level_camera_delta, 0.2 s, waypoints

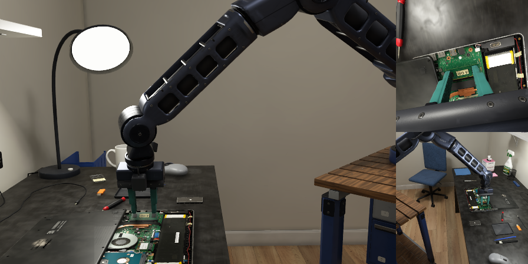R -141 351 928, 0 97 24, 100 0 0, 39. Camera 395, 0 17 99, 100 1 0

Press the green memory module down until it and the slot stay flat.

R500502502476500500494
